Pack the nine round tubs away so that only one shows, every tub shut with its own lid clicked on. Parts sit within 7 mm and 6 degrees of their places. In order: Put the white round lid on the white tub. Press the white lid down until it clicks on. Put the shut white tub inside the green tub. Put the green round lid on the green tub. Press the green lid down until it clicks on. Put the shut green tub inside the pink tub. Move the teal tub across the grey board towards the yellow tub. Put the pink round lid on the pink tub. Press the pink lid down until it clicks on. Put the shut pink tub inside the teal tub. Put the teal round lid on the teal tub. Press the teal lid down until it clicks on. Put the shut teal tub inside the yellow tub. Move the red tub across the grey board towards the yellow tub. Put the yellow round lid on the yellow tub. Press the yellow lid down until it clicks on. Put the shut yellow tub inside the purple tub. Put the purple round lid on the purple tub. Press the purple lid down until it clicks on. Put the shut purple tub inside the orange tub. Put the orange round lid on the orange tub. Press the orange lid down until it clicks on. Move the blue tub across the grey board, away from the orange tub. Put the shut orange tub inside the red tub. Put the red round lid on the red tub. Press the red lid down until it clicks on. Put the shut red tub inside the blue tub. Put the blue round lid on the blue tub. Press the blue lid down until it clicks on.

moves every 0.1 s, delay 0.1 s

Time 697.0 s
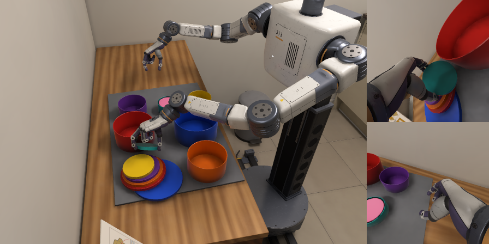C540 R456696587503591459400499490032t515514624i515580625m506544574r490540566l478539560e556669633 L460707457485592463598519510081t515501625i524401625m506411625r490457556l478458551e561653433

R494498462500494501500 L498496484516498495500t501489501
R493498456500493500500 L497498479516498495500t500489501
R492498450500493500500 L497499476516498495500m500503500
R491497446500492500500 L496500473516498495500t500490501i499507502e504495489
R491497443500492500500 L496502473516499496500e502496491
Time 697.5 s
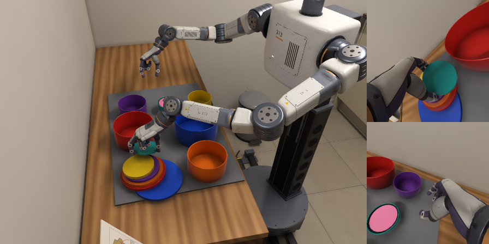C540 R453695567507591460402499480032t515514624i515580625m506544574r490540566l478539560e544668628 L460706450494599489598508517081t515501625i524400625m506411626r490457556l478458551e564652427

R491497439500491500500 L496503472516498496500
R491497439499491500500 L497506475516498496500
R492497447499492501500 L498506480512499496500
R493498458500494501500 L499506486508499497500
R495499466500495500500 L499505490505499498500
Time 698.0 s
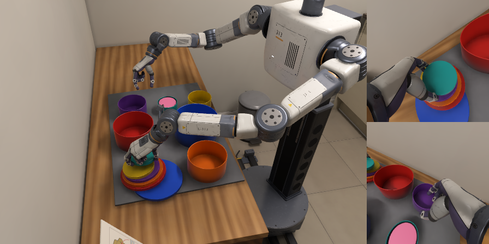C540 R449693540512591461406498467032t515514624i515580625m506544574r490540566l478539560e530672614 L458708439501599512598497519081t515502625i524400626m506411626r490457556l478458551e564651427

R495499466500495500500 L499505491504499499500
R494498456499494500500 L499509492
R492497445500493500500 L500512494t500493501i500505501m500502500
R491497438500491500500 L500510497t500498500i500502500m500501500
R490497439500491500500 Lt500501500i500499500m500499500
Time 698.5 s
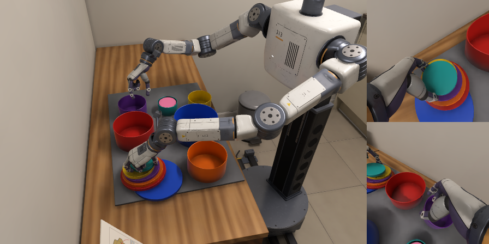C540 R447693520517591463410499457032t515514624i515580625m506544574r490540566l478539560e520674597 L458712436502599517598494520082t515502625i524400626m506410626r490457556l478458551e563652429

R491497443500492500500 L500501500t500503500i500497499m500496500
R492498448500493501500 Lt500504500i500495499m500494500
R493498452500493501500 L500498499t500505499m500485500r500502504l500502503
R493499457500494500500 L500495497i500499500m500484499r500501504l501503505
R494498464500495500500 L502488494t500502500i500502501r500502507l500501503
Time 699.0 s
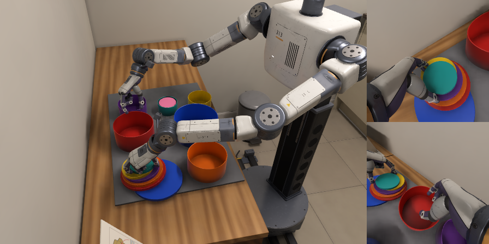C540 R443692494521591465416499446032t515514624i515580625m506544574r490540566l478539560e512672576 L458712435502599516598495520095t515508624i524395624m507400626r490458558l478459552e563652428

R496498471500496500500 L504484493m500499500l501501505
R498498479499497501500 L507482491m500503500r500500504
R498499487 L508484490m500504501r500500502l501501504
R499500494 L506489492r500500502l500500502
R499500498500500500500
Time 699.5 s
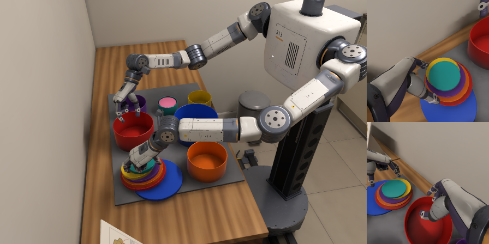C540 R442691483523591466419498441032t515514624i515580625m506544574r490540566l478539560e509669567 L461705431502599516598495520096t515509624i524397625m507397625r490459564l479461559e566651422

Lr500500501l500500501
hold
hold
hold
hold
Li498500500m499507500
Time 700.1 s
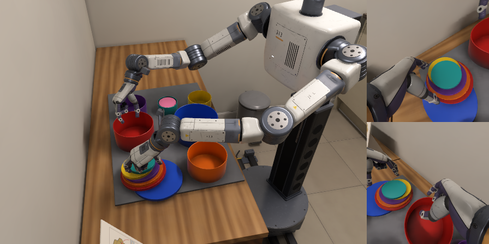C540 R442691483523591466419498441032t515514624i515580625m506544574r490540566l478539560e509669567 L461704431502599517598494520096t515509624i524397625m507397626r490459566l479461560e566651422

Lt500501499i496499499m498529494
Lt500503499i493498499m499552473
Li493497498m500548456
Lm502528461
Lm501509478
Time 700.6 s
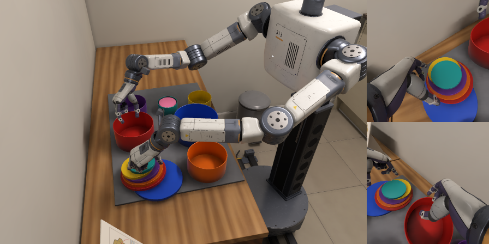C540 R442691483523591466419498441032t515514624i515580625m506544574r490540566l478539560e509669567 L461704431502599517598494520071t515512623i516398625m506454585r490459566l479461560e566651422

hold
Lm500501494
hold
R500499499 L500499500t500499500i500497499
R500494497 L501492500501499500500
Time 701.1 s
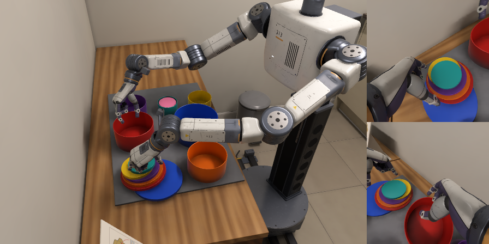C540 R442691483523591466419498441032t515514624i515580625m506544574r490540566l478539560e509669567 L461704431502599517598494520069t515512623i515399625m506457575r490459566l479461560e566651422

R501488493 L501483500501497500500t500495501i500499500
R502489488499499499500 L502481500502493501500t500496501i500501500
R503496483499499498500 L503486500503491502500t500493501i500504500e507495488
R502506480499499497500 L504494499503489502500t500496501i500504501
R501511479499499498500 L503498499503489502500t500490502i500507502m500500499l500500499
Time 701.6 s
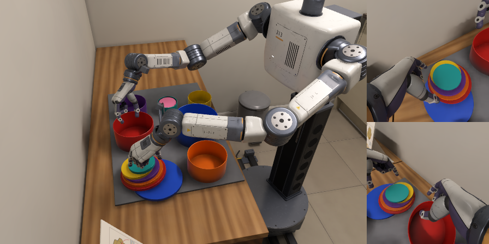C540 R443688477525590465420499440032t515514624i515580625m506544574r490540566l478539560e508667562 L462698431498598520595496531061t515505624i515402625m506457574r490459566l479461560e569649418

R502514479499499498500 L503501500503489502500t500496500i500504500m500500499l501500500
R502514479499499498500 L504502501503489502500i500508499m501500500
R502514479499499498500 L504502501503489502500t500500499m500500501
R502515479499499498500 L504502500503489502500t500493499i500502499
R502516479499499498500 L504503500503489502500t500495500i500505500
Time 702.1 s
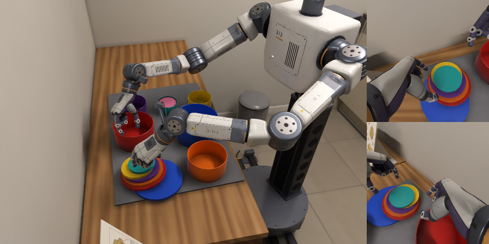C540 R444695467529589464421501439032t515514624i515580625m506544574r490540566l478539560e509667553 L463698432491597524588497547050t515499624i515410625m506457575r490459566l479461560e572651415

R503517480499499498500 L503504500503489502500t500492500i500506500
R503519480499499498500 L503506501503489502500t500495500i500506500
R502521481499499498500 L503509500503489502500t500495500i500506500
R501520483499499499500 L503511501502491502500t500496500
R501517487 L502510500501494501500t500496500
